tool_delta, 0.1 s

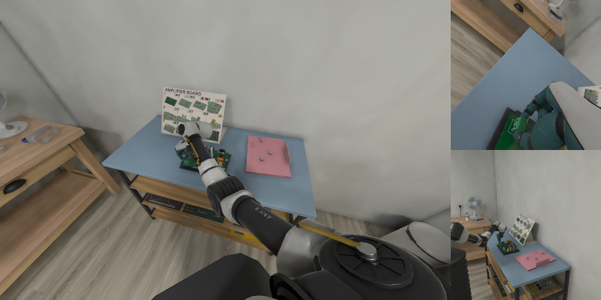R -199 577 540, 0 100 -1, -97 0 26, 9, tips 15 29 124, 16 61 126, 7 45 62, -10 43 55, -22 42 51. Base. Head -26 41. Camera 636, 1 68 73, 100 -2 0

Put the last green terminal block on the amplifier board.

R499501503500500500491t501513496i502488496m500500500r500500500l501499500 B500500500 E501500
